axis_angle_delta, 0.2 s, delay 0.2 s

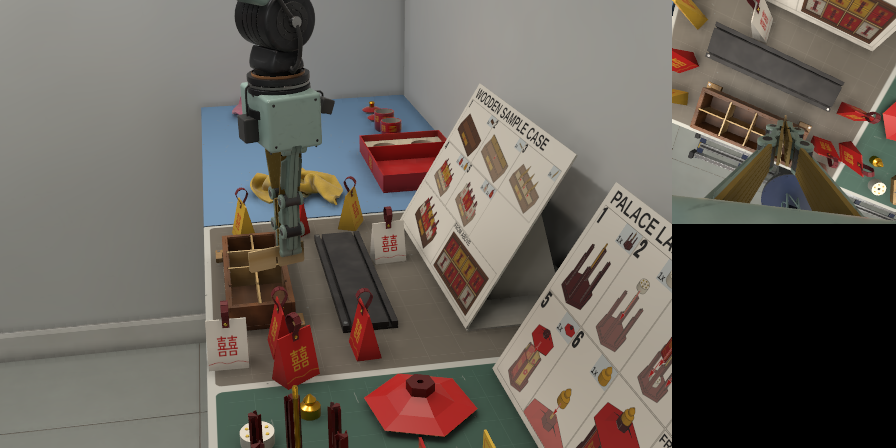R 732 385 114, 1 0 -100, 28 -96 0, 1. Camera 644 -803 651, 12 91 -40, 99 -15 -3

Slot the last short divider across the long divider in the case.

position: -3.0 0.5 -1.3; rotation: 0.01 0.04 -1.00 15.0; gripper: 0.0
